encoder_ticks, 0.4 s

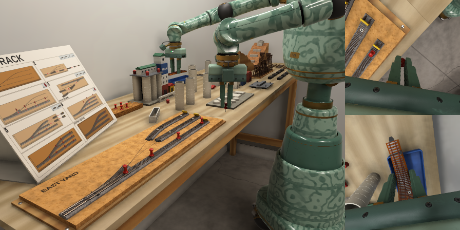R joints 73 40 -86 44 -119 86 -60, 562 -425 59, 0 1 -100, 63 -78 -1, 29. L joints 76 29 -90 55 -123 88 -109, 578 272 68, 0 0 -100, -94 34 0, 9. Torso joints 426. Base. Camera 937 1068 318, -22 -92 -31, -97 24 -3
2883,2501,1072,2551,692,3032,1368,29,2917,2382,1023,2670,644,3054,804,9,426,0,0,2048

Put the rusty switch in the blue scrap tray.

2856,2474,1080,2499,702,2998,1356,0,2917,2382,1023,2669,644,3054,804,0,426,0,0,2048
